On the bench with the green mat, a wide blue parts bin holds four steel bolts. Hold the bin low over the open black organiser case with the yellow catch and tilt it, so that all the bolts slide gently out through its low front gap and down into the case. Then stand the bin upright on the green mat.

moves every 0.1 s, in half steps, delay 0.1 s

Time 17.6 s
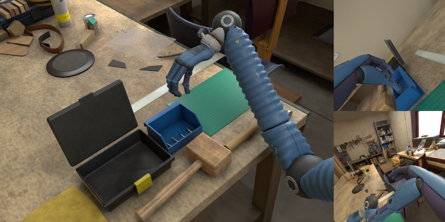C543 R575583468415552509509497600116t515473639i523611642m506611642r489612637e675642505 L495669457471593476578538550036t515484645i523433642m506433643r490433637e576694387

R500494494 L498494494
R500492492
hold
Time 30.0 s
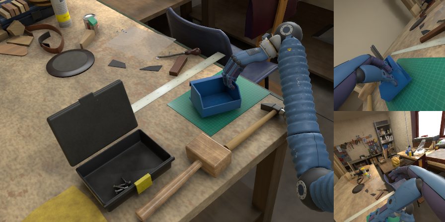C543 R575583468415552509509497600116t515473639i523611642m506611642r489612637e674641505 L538688483461591488589540519000t514465644i524450642m506451642r489452637e583701381

hold
hold
Lt502464492
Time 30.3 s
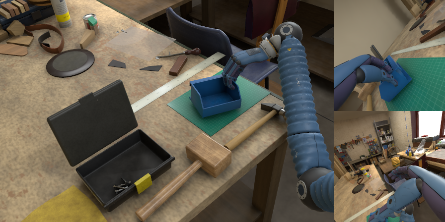C543 R575583468415552509509497600116t515473639i523611642m506611642r489612637e674641506 L538688483461591489590540519000t514465644i524450642m506451642r489452637e583701381

hold
L499496496
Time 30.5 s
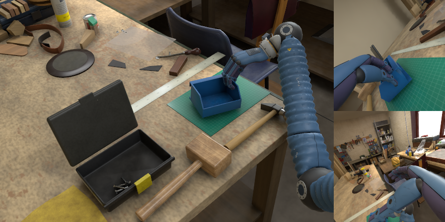C543 R575583468415552509509497600116t515473639i523611642m506611642r489612637e674641506 L538688483461591489590540519000t514465644i524450642m506451642r489452637e583701381

hold
hold
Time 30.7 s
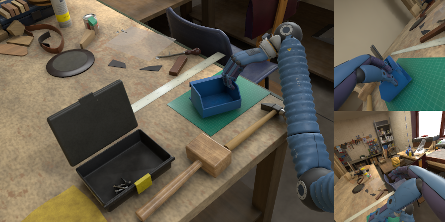C543 R575583468415552509509497600116t515473639i523611642m506611642r489612637e674641506 L538688483461591489590540519000t514465644i524450642m506451642r489452637e583701381

L499496498
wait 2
L499498496t502464492r501510494
L499500496502500499500
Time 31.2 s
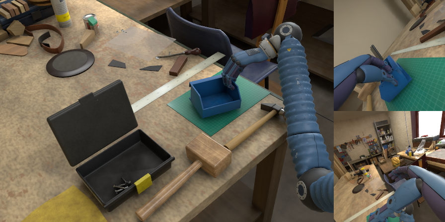C543 R575583468415552509509497600116t515473639i523611642m506611642r489612637e674641506 L538688483461591489590540519000t515465644i524450642m506451642r489452637e583701381

L499502498503500497500e496500499
L499502498503500497500e493498498
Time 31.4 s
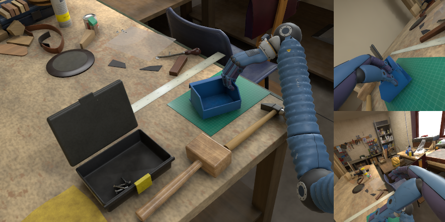C543 R575583468415552509509497600116t515473639i523611642m506611642r489612637e674641506 L538688483462592490590539519000t515465644i524449642m506451641r489453637e583701381

L499502496501500498500e496500499
L499500496501500498500t502472496i497514493m500507497r501507496
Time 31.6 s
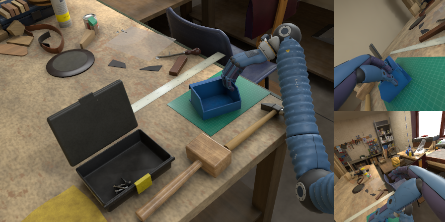C543 R575583468415552509509497600116t515473639i523611642m506611642r489612637e674641506 L538689483463592490590538520000t515465644i524449642m506451641r489453637e582701380

Lt500491499i499505498m500502499r500503499
L499498498t500501500i499500500m500499500r500499500
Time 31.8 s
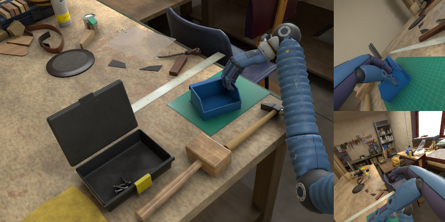C543 R575583468415552509509497600116t515473639i523611642m506611642r489612637e674641506 L538689483464593491591537520000t515465644i524449642m506451642r490452637e582702380

Li500499500
Lt499501500m500499500
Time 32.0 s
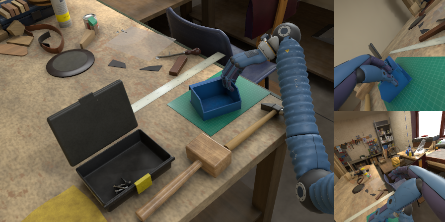C543 R575583468415552509509497600116t515473639i523611642m506611642r489612637e674641506 L538689483464593491591537520003t515467644i524448642m506450642r489451637e582702380

Li500499499r500499500
Lt499502500i500497499m500497499r500497500
Lt500507501i500493500m500493500r500491500
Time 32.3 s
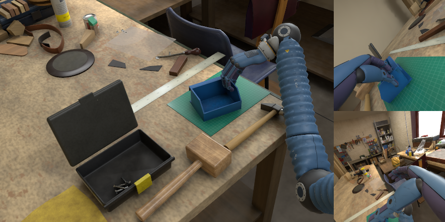C543 R575583468415552509509497600116t515473639i523611642m506611642r489612637e674641506 L538689483464593491591537520005t515468644i524447642m506449642r489451637e582702380

Lt500513500i499490500m500490500r500489500
Lt500513500i499490501m500488501r500489500
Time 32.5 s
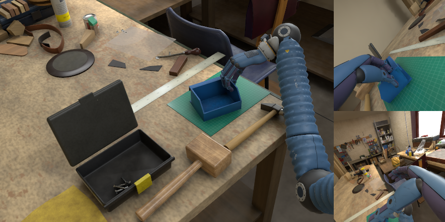C543 R575583468415552509509497600116t515473639i523611642m506611642r489612637e674641506 L538689483464593491591537520009t515470644i524444641m506447641r489447637e582702380

Lt500510499i499492500m500491500r500490500
Lt500504500i500496500
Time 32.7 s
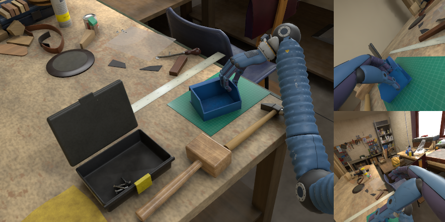C543 R575583468415552509509497600116t515473639i523611642m506611642r489612637e674641506 L538689483464593491591537520026t515479644i523437642m506439642r489439637e582702380

Lt500502500i500499500m500498500
hold
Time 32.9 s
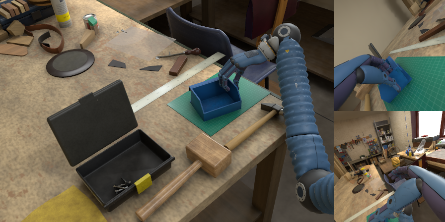C543 R575583468415552509509497600116t515473639i523611642m506611642r489612637e674641506 L538689483464593491591537520033t515482644i523433642m506434642r489434637e582702380

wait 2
L499494498
L499488498
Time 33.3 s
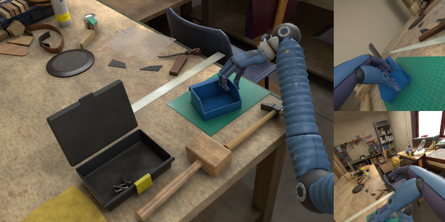C543 R575583468415552509509497600116t515473639i523611642m506611642r489612637e674641506 L538689483464593491591537520035t515483644i523434642m506434642r489433637e582702380

L501480498
L501468496e512494511
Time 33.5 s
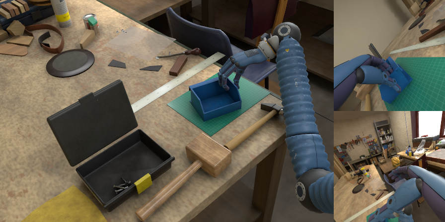C543 R575583468415552509509497600116t515473639i523611642m506611642r489612637e674641506 L538688483464593491591537520035t515483644i523434642m506434642r489433637e582701381

L498454492e519492515
L493440485e518490518
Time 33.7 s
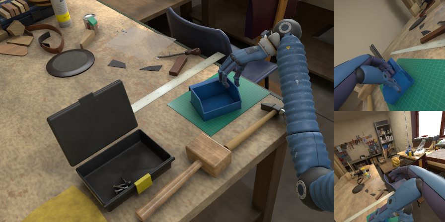C543 R575583468415552509509497600116t515473639i523611642m506611642r489612637e674641506 L538684483464593491591537520035t515483644i523434642m506434642r489433637e583701382

L487430477e513490517
L481424466e510492514
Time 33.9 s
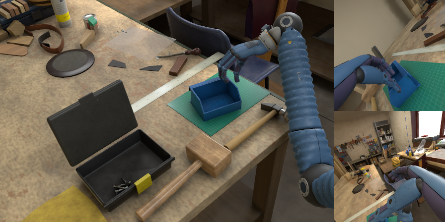C543 R575583468415552509509497600116t515473639i523611642m506611642r489612637e674641505 L537678481464593491591537520035t515483644i523434642m506434642r489433637e585700383

L477426459t500502500i500498500m500498500r500498500e505494511
L477438459t500505500i500495500m500495500r500495500e500496506
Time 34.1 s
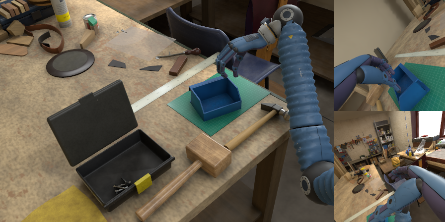C543 R575583468415552509509497600116t515473639i523611642m506611642r489612637e674641505 L535670478464593491591537520035t515483644i523434642m506434642r489433637e586699385

L481452464t500508499i500493500m500493500r500493500e497498503
L486466473m500494500e496498501
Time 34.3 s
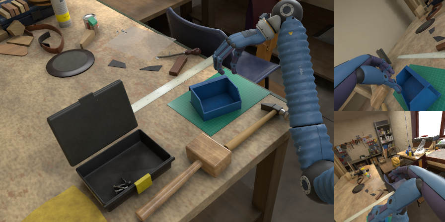C543 R575583468415552509509497600116t515473639i523611642m506611642r489612637e674641505 L532664474464593491591537520041t514487644i523430642m506431642r489430637e586699385

L490480482
L495490491500500500500t500502500
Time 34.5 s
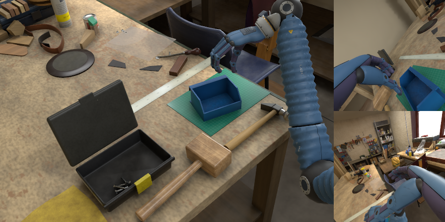C543 R575583468415552509509497600116t515473639i523611642m506611642r489612637e674641505 L531661471464593491591537520048t515490644i523427642m506427642r489426637e586698386

hold
hold
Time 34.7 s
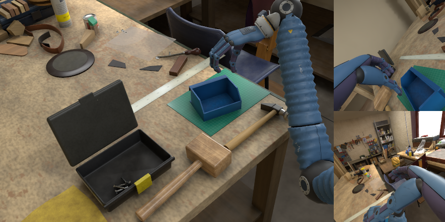C543 R575583468415552509509497600116t515473639i523611642m506611642r489612637e674641505 L531661471464593491591537520050t514491644i523426642m506426642r489426637e585698385

hold
L499496496
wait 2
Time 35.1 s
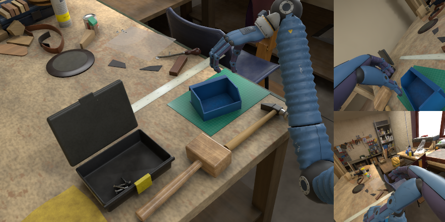C543 R575583468415552509509497600116t515473639i523611642m506611642r489612637e674641505 L530661471464593491591537520050t514492644i523426642m506426642r489426637e585698385

hold
hold
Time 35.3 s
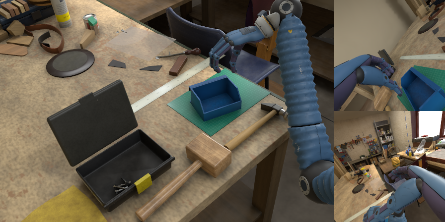C543 R575583468415552509509497600116t515473639i523611642m506611642r489612637e674641505 L530661471464593491591537520050t514492644i523426642m506426642r489426637e585698385

hold
hold
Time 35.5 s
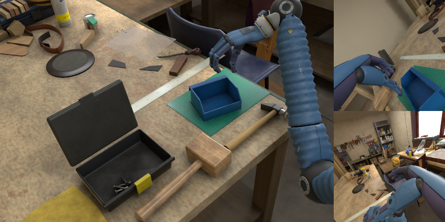C543 R575583468415552509509497600116t515473639i523611642m506611642r489612637e674641505 L530661471464593491591537520050t514492644i523426642m506426642r489426637e585698385

hold
hold
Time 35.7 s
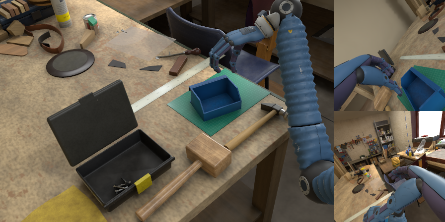C543 R575583468415552509509497600116t515473639i523611642m506611642r489612637e674641505 L530661471464593491591537520050t514492644i523426642m506426642r489426637e585698385

hold
hold
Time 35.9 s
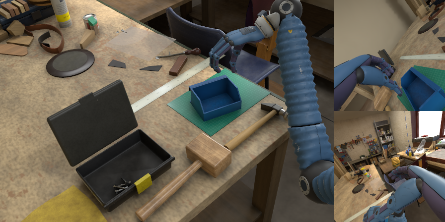C543 R575583468415552509509497600116t515473639i523611642m506611642r489612637e674641505 L530661471464593491591537520050t514492644i523426642m506426642r489426637e585698385

done
